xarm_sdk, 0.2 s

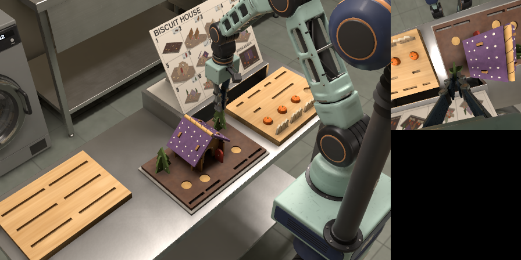R 503 -83 136, 0 0 -100, 2 100 0, 7. Base. Camera -288 825 1196, 50 -51 -70, -71 -71 0
arm.set_servo_cartesian([502.7, -83.1, 136.0, 179.9, 0.2, 179.0])
arm.set_gripper_position(43)
base.move(0.0, 0.0, 0.0)

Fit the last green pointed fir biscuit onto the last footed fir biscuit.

arm.set_servo_cartesian([502.7, -83.1, 131.1, 179.8, 0.2, 179.0])
arm.set_gripper_position(50)
base.move(0.0, 0.1, 0.0)
